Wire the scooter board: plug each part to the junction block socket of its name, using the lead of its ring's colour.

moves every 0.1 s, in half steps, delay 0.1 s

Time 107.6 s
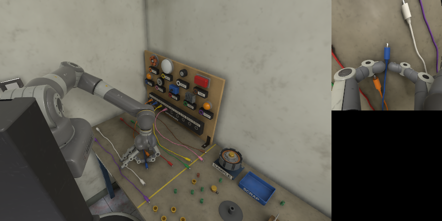C535 R471698408496597476404489473005t500485658i530625657m500513660r470625657e388587443

R504504489e499510499
R501502492
hold
Rt500499501
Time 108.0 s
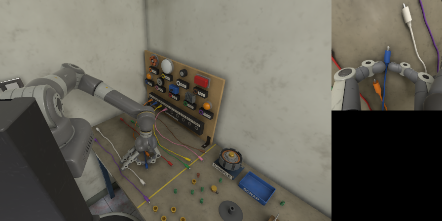C535 R472698406496597476404489473005t500485657i530625657m500513660r470625657e388588443

Rt500503501m500496500
Rt500504501m500495500
hold
Rt500500499i500499501m500498498r500499501
Rt500501498i500495504m500495496r500496504
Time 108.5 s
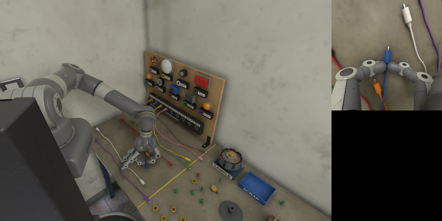C535 R472698406496597476404489473002t500487658i530625657m500512661r470625657e388588443

Ri500493506r500494505
R500502500t500503499i500493506m500494497
Ri500494505r500496503
Rt500504499i500493505r500494504
